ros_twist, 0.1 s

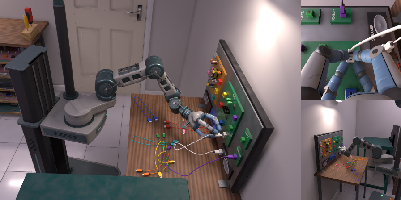R 770 22 188, 84 -55 -1, 38 60 -71, 17, tips 0 -17 156, 17 0 156, 0 19 157, -20 0 157. Base. Camera 528 -918 1068, -9 78 -62, 98 18 9

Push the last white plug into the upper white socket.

twist: {linear: {x: 0.019, y: 0.006, z: -0.001}, angular: {x: 0.00, y: 0.00, z: 0.00}}
gripper: {position: 0.002}
thumb: {thumb_x: 0.000, thumb_y: 0.000, thumb_z: 0.000}
index: {index_x: 0.000, index_y: 0.000, index_z: 0.000}
middle: {middle_x: 0.000, middle_y: 0.000, middle_z: 0.000}
ring: {ring_x: 0.000, ring_y: 0.000, ring_z: 0.000}
cmd_vel: {linear: {x: 0.000, y: 0.000}, angular: {z: 0.00}}
